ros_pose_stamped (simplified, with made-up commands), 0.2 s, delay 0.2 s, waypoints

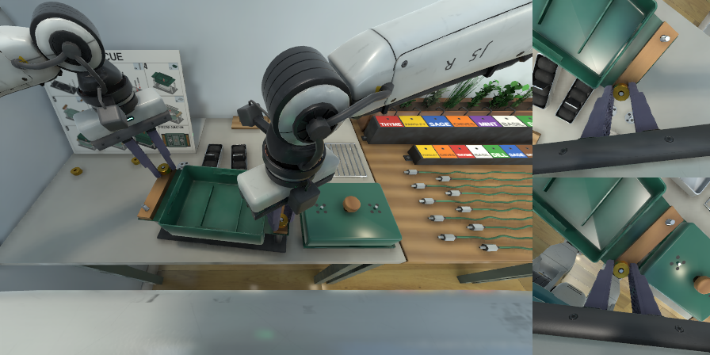R 289 -30 943, 0 0 -100, 50 -87 0, 25. L 418 244 941, 0 0 -100, -64 77 0, 26. Base. Head 0 55. Camera 142 0 1294, 57 0 -82, 0 -100 0
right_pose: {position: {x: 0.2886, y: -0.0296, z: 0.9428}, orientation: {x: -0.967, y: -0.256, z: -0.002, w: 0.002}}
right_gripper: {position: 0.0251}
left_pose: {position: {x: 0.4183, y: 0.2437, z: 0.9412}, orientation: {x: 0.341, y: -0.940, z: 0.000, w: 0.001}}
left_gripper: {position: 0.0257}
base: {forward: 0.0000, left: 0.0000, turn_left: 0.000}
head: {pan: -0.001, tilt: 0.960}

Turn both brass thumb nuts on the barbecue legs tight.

right_pose: {position: {x: 0.2878, y: -0.0300, z: 0.9433}, orientation: {x: -0.977, y: 0.212, z: 0.000, w: -0.001}}
right_gripper: {position: 0.0206}
left_pose: {position: {x: 0.4184, y: 0.2436, z: 0.9403}, orientation: {x: -0.083, y: -0.997, z: -0.001, w: 0.001}}
left_gripper: {position: 0.0000}
base: {forward: -0.0001, left: 0.0000, turn_left: -0.001}
head: {pan: -0.006, tilt: 0.960}
